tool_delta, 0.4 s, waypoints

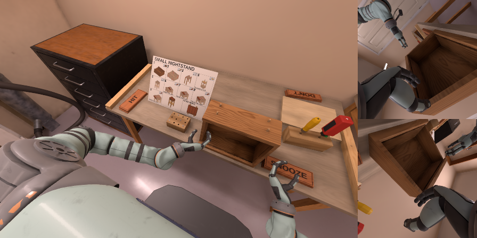R 388 528 160, 79 -20 58, -62 -20 76, 42, tips 13 12 105, 17 67 106, 3 67 106. L 85 532 324, 43 4 90, -89 18 42, 42, tips 13 -13 104, 18 -67 105, 4 -67 105. Base. Head 27 50. Camera 1440, -2 80 60, 100 3 0

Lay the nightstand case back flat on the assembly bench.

R600551477447498489501t500500500m500501500 L582521534504466520499t500500500i500500500 B500500500 E500500
